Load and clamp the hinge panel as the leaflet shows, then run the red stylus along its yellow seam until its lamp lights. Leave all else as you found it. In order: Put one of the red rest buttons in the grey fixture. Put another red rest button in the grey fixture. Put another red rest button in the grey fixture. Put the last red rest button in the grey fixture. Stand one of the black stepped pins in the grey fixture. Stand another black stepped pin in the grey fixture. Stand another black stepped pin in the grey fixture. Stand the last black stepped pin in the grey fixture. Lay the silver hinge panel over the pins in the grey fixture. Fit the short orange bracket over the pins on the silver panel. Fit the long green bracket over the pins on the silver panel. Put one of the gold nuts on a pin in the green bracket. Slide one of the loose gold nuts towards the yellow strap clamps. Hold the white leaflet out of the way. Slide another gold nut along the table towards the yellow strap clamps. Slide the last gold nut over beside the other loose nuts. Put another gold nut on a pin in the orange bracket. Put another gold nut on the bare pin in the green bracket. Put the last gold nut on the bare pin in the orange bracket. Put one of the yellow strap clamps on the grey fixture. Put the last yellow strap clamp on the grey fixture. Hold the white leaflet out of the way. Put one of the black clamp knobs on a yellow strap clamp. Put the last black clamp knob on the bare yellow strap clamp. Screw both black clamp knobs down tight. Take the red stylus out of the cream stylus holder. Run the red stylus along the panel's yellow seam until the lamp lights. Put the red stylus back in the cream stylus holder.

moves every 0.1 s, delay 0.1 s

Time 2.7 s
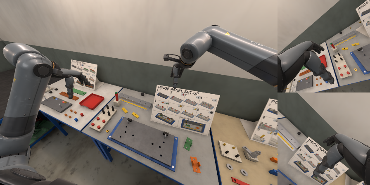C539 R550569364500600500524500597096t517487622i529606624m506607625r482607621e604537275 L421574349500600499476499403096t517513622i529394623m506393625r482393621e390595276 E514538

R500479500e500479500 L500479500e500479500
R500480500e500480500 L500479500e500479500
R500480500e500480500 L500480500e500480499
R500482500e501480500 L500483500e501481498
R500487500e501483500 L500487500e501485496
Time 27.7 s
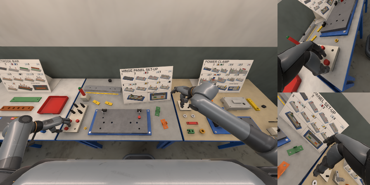C552 R565632339500600500475500597096t517487622i529606623m506607625r482607621e619586239 L368668302500600499435499424036t517480623i526427625m506427624r487460567e398605214 E500552

L500503500t500496500m500505500
Lt500494500i499506500m500506500
L500500500t500494500i499506500m500506500
Li499506500m500506500
Lt500495500i499506500m500506500
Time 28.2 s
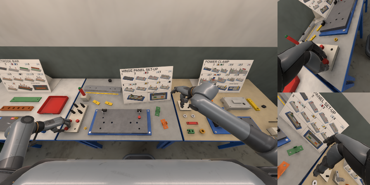C552 R565632339500600500475500597096t517487622i529606623m506607625r482607621e619586239 L368670302500600499435500424020t517472624i525436625m506435625r487460567e398606214 E500552

Lt500499500i500502500m500506500
Li500501499m500506499
Lm500506499
Lt500494499i500505499m500501499
L500498499t501489498i499507499m500502499r500499498
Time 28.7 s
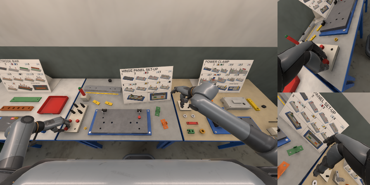C552 R565632339500600500475500597096t517487622i529606623m506607625r482607621e619586239 L368670302500600499435500424016t517473624i525438625m506443625r487460567e398606214 E500552

L500489499t501488497r500500497
L502480500t501490497
L513477500500499499500m500503498r500500497
L526479500500498499500i499507498m500504498r500500497
L540483500500497500500t502489497i499508497r500500497
